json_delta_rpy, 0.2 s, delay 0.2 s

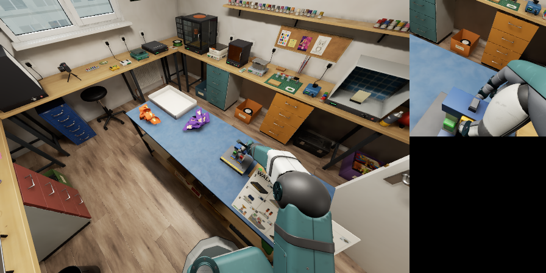R 292 660 947, -32 28 -90, 81 57 -12, 19, tips 15 24 124, 15 71 125, 7 45 62. Base. Head 77 52. Camera -44 244 1689, 14 60 -79, 98 -22 0

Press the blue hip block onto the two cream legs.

{"arm": {"position": {"x": -0.6, "y": 0.1, "z": -1.2}, "grip": 0.04, "thumb": {"thumb_x": 1.7, "thumb_y": 8.2, "thumb_z": -6.4}, "index": {"index_x": 1.9, "index_y": -7.3, "index_z": -6.6}}}
